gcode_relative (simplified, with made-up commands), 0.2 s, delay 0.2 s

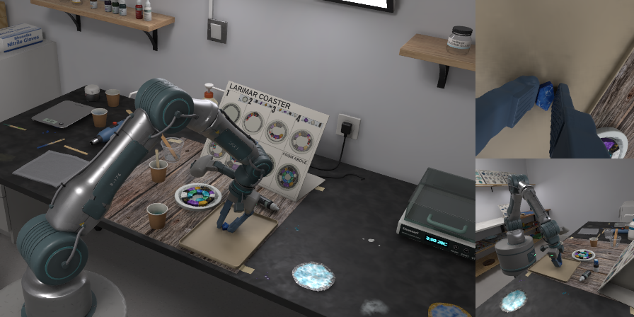R 499 -279 19, 1 35 -94, 5 94 35, 18. Base. Camera -878 -606 1034, 85 18 -49, 24 -97 5

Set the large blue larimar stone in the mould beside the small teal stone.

G91 G1 X0.0 Y0.4 Z10.6 A0.0 B0.0 C0.2 S14.3
